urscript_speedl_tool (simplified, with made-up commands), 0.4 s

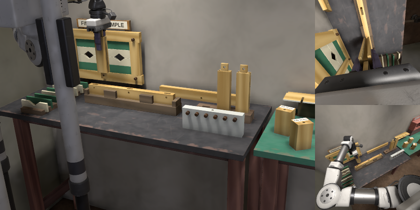R -253 377 1639, 0 100 0, -45 0 -89, 22. Base. Camera 630, -2 37 93, 100 4 0

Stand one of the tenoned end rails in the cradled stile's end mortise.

speedl(in_tool([-0.093, 0.004, 0.041, 0.00, 0.00, 0.00]), a=5)
rq_move(255)
set_base([0.000, 0.000, 0.000])
